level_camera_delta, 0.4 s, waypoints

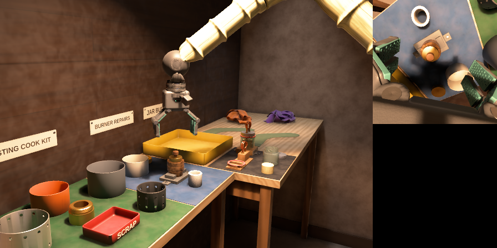R -34 273 1056, -1 100 0, -97 -1 -25, 112. Base. Camera 1298, 0 22 98, 100 -1 0

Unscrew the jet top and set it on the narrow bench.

R490515517501509501500 B500500500
